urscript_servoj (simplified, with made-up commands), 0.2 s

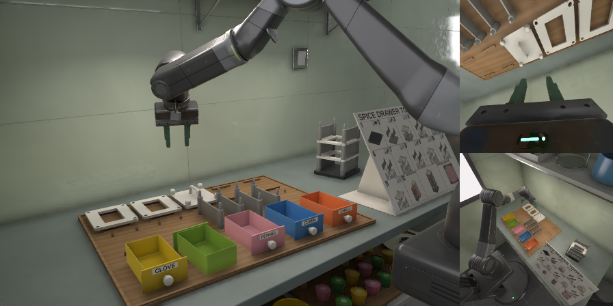R joints -29 57 55 -27 54 67, 762 224 200, 42 -20 -89, 43 90 0, 40. Torso joints 515. Base. Camera -141 702 410, 78 -57 -24, -59 -80 -3
servoj([-0.5021, 0.9949, 0.9556, -0.4789, 0.9493, 1.1777])
rq_move(162)
set_torso([0.515])
set_base([0.000, 0.000, 0.0000])

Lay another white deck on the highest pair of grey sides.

servoj([-0.5651, 1.0466, 0.8957, -0.4924, 0.9390, 1.1608])
